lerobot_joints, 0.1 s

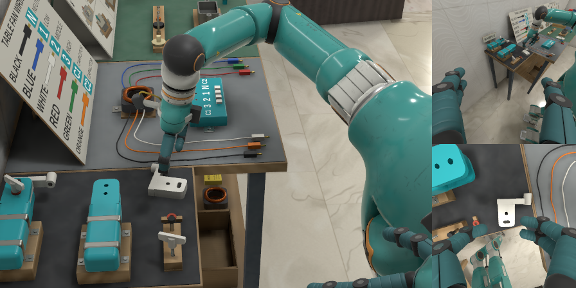R joints -17 85 51 129 -92 96 -23, 326 -458 87, 12 -9 -99, -59 -80 0, 50, tips 0 -35 133, 12 32 132, -12 32 132. L joints 72 56 21 144 -74 89 -68, 330 107 328, 32 -83 -46, -94 -34 -5, 126, tips 0 75 145, 12 -74 147, -12 -74 147. Torso joints 401. Base. Camera 726 516 907, -37 -71 -60, -89 46 0
{"right_j1.pos": -16.8, "right_j2.pos": 84.6, "right_j3.pos": 51.2, "right_j4.pos": 129.1, "right_j5.pos": -92.1, "right_j6.pos": 96.3, "right_j7.pos": -22.9, "right_grip.pos": 40, "right_thumb_x.pos": 0.0, "right_thumb_y.pos": -34.9, "right_thumb_z.pos": 133.0, "right_index_x.pos": 11.5, "right_index_y.pos": 32.5, "right_index_z.pos": 131.8, "right_middle_x.pos": -11.5, "right_middle_y.pos": 32.5, "right_middle_z.pos": 131.8, "left_j1.pos": 71.6, "left_j2.pos": 55.6, "left_j3.pos": 20.6, "left_j4.pos": 143.8, "left_j5.pos": -73.5, "left_j6.pos": 89.3, "left_j7.pos": -68.3, "left_grip.pos": 100, "left_thumb_x.pos": 0.0, "left_thumb_y.pos": 75.1, "left_thumb_z.pos": 145.4, "left_index_x.pos": 11.5, "left_index_y.pos": -74.0, "left_index_z.pos": 146.6, "left_middle_x.pos": -11.5, "left_middle_y.pos": -74.0, "left_middle_z.pos": 146.6, "t1.pos": 401.2, "forward.pos": 0.0, "left.pos": 0.0, "turn_left.pos": 0.0}

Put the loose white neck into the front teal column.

{"right_j1.pos": -16.9, "right_j2.pos": 85.5, "right_j3.pos": 45.6, "right_j4.pos": 124.8, "right_j5.pos": -90.6, "right_j6.pos": 93.3, "right_j7.pos": -25.5, "right_grip.pos": 38, "right_thumb_x.pos": 0.0, "right_thumb_y.pos": -33.8, "right_thumb_z.pos": 131.0, "right_index_x.pos": 11.5, "right_index_y.pos": 33.5, "right_index_z.pos": 131.8, "right_middle_x.pos": -11.5, "right_middle_y.pos": 33.5, "right_middle_z.pos": 131.8, "left_j1.pos": 71.6, "left_j2.pos": 55.6, "left_j3.pos": 20.6, "left_j4.pos": 143.8, "left_j5.pos": -73.5, "left_j6.pos": 89.3, "left_j7.pos": -68.3, "left_grip.pos": 100, "left_thumb_x.pos": 0.0, "left_thumb_y.pos": 75.1, "left_thumb_z.pos": 145.4, "left_index_x.pos": 11.5, "left_index_y.pos": -74.0, "left_index_z.pos": 146.6, "left_middle_x.pos": -11.5, "left_middle_y.pos": -74.0, "left_middle_z.pos": 146.6, "t1.pos": 401.2, "forward.pos": 0.0, "left.pos": 0.0, "turn_left.pos": 0.0}
